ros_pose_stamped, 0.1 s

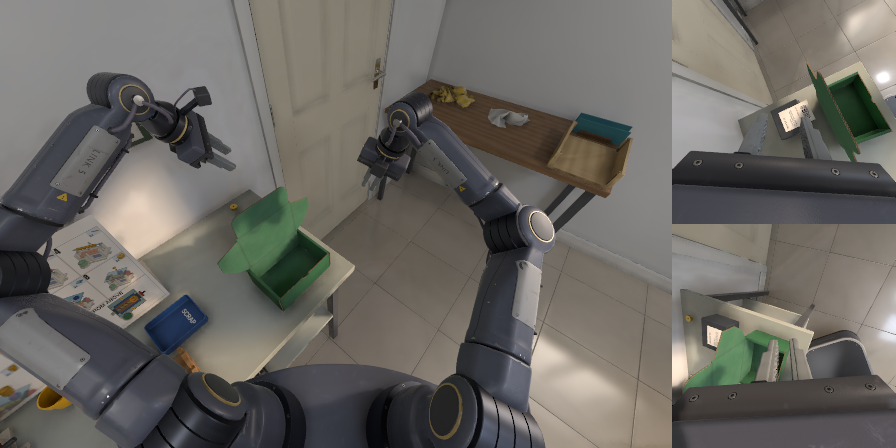R 582 -89 1093, 17 24 -95, -35 -89 -29, 13. L 566 261 1187, 44 -36 -82, -88 -36 -31, 40. Base. Camera 51 1 1558, 64 0 -77, 0 -100 0
right_pose: {position: {x: 0.5817, y: -0.0886, z: 1.0933}, orientation: {x: -0.970, y: 0.191, z: -0.063, w: 0.138}}
right_gripper: {position: 0.0135}
left_pose: {position: {x: 0.5665, y: 0.2609, z: 1.1871}, orientation: {x: 0.770, y: -0.565, z: 0.296, w: 0.018}}
left_gripper: {position: 0.0398}
base: {forward: 0.0000, left: 0.0000, turn_left: 0.000}

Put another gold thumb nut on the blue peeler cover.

right_pose: {position: {x: 0.5816, y: -0.0888, z: 1.0934}, orientation: {x: -0.970, y: 0.191, z: -0.063, w: 0.138}}
left_pose: {position: {x: 0.5861, y: 0.2774, z: 1.1878}, orientation: {x: 0.797, y: -0.513, z: 0.318, w: 0.017}}
base: {forward: 0.0002, left: -0.0001, turn_left: 0.000}
